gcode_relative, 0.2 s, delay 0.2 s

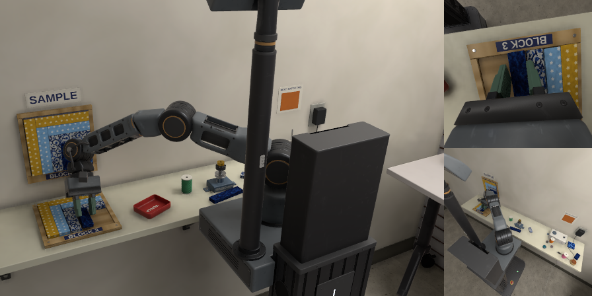R 333 499 927, -56 11 -82, 0 99 13, 30. Base. Camera -866 728 1697, 78 -45 -42, -48 -87 4

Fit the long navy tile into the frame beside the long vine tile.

G91 G1 X0.0 Y0.4 Z-2.5 A0.0 B0.0 C0.0 S26.8
